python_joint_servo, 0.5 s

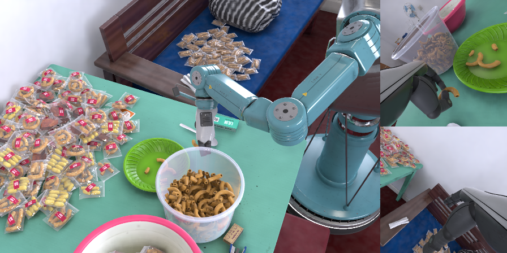R joints 111 8 -77 88 61 -97 75, 567 25 281, 0 0 -100, 100 0 0, 96, tips 15 -12 123, 21 106 124, 4 106 125. L joints 62 68 -61 101 53 -115 144, 431 498 45, 0 0 -100, 46 -89 0, 0, tips 17 -36 107, 19 -53 109, 6 -43 70. Torso joints 207. Camera 160 1269 1085, 25 -61 -75, -93 -38 1
right.servo_j([1.935, 0.133, -1.346, 1.531, 1.064, -1.685, 1.312])
right.gripper.move(0.096)
right.move_thumb(0.015, -0.012, 0.123)
right.move_index(0.021, 0.106, 0.124)
right.move_middle(0.004, 0.106, 0.125)
left.servo_j([1.088, 1.187, -1.061, 1.755, 0.932, -2.001, 2.509])
left.gripper.move(0.000)
left.move_thumb(0.017, -0.036, 0.107)
left.move_index(0.019, -0.053, 0.109)
left.move_middle(0.006, -0.043, 0.070)
torso.move(0.207)

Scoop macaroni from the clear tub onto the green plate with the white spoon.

left.servo_j([1.089, 1.186, -1.062, 1.753, 0.932, -2.002, 2.508])
left.gripper.move(0.001)
left.move_thumb(0.018, -0.040, 0.105)
left.move_index(0.020, -0.049, 0.106)
left.move_middle(0.006, -0.044, 0.065)
